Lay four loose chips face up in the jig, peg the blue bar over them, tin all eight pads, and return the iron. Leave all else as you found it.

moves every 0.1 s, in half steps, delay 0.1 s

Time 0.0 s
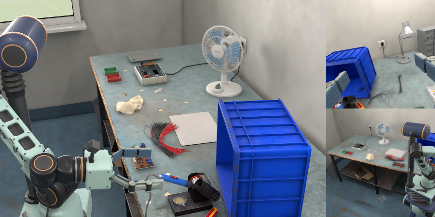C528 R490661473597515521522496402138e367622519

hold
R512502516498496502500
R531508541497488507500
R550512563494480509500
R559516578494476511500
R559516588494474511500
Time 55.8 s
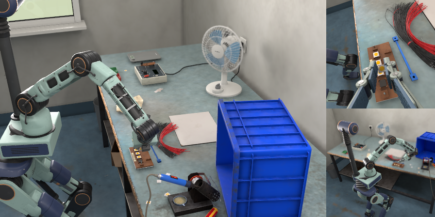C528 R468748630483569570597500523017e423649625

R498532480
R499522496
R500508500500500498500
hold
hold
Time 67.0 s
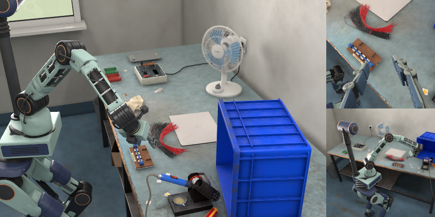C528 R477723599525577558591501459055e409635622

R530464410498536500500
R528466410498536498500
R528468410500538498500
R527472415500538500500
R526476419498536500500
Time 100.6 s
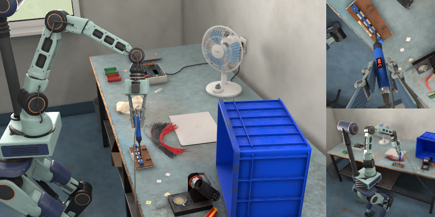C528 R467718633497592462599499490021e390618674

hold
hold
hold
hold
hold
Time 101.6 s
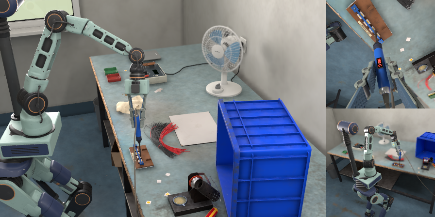C528 R467718633497592462599499490021e389618674

hold
R500502500
hold
hold
R500500500
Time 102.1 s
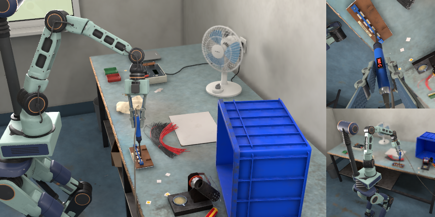C528 R467718633497592462599499490021e389618674

R500490500
R497480496
R490482480
R485494466
R488508474
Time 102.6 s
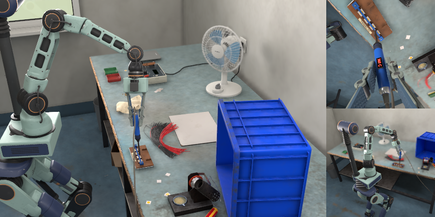C528 R465715630497593463599499490021e388617672

R496514491
R500514500
R500510500
hold
hold
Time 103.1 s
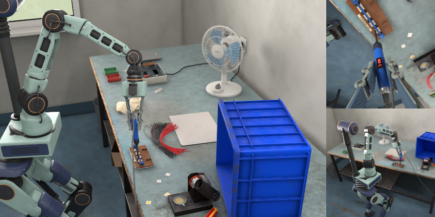C528 R464718628497593462599499490021e388617671

hold
hold
hold
hold
hold
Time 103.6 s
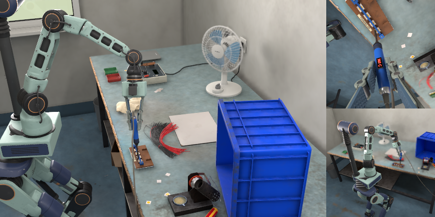C528 R464718628497593462599499490021e388617671

hold
hold
hold
hold
hold
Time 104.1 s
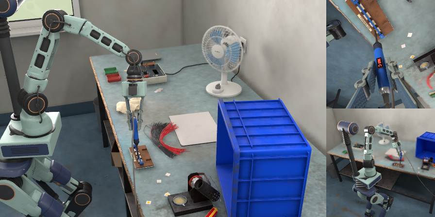C528 R464718628497593462599499490021e388617671

hold
hold
hold
hold
hold
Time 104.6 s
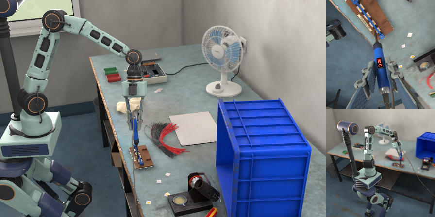C528 R464718628497593462599499490021e388617671

hold
R500500500
R500490500
R504480497
R516482490
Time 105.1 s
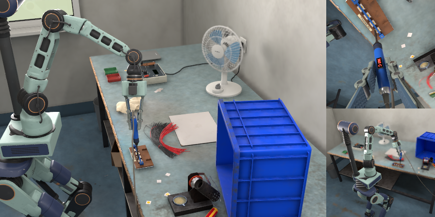C528 R464716628497593462599499490021e387617671

R527494484
R522508487
R507516494
R500514500
R500510502
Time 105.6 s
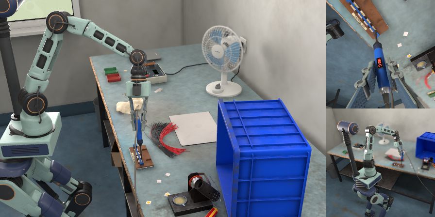C528 R468718625497593462599499489021e392619671

hold
hold
hold
hold
hold
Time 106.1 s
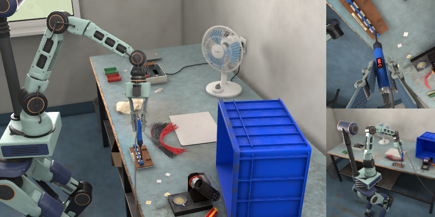C528 R468718625497593462599499490021e392619672

hold
hold
hold
hold
hold
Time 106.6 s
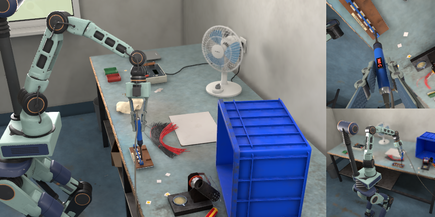C528 R468718625497593462599499490021e392619672

hold
hold
hold
hold
hold
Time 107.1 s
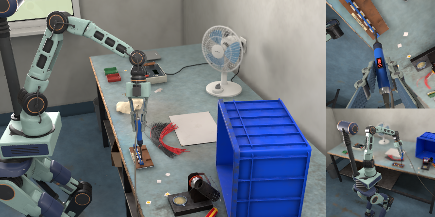C528 R468718625497593462599499490021e392619672

hold
hold
R500500500
R500490500
R500480500
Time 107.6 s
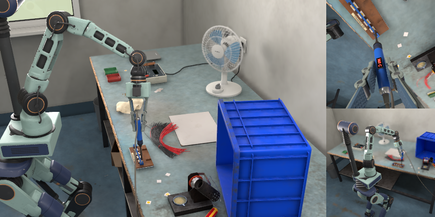C528 R468718625497593462599499490021e392619672

R502476498
R503482493
R503490493
hold
hold
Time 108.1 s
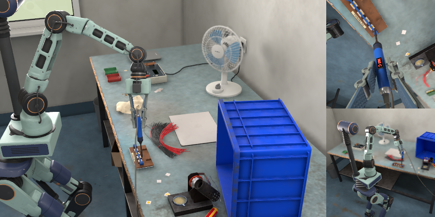C528 R469714624497593463599499490021e391618671

hold
R505474483502502498500
R511450463504506497500
R516452438511516492500
R521470424516526487500
R522480418517530484500
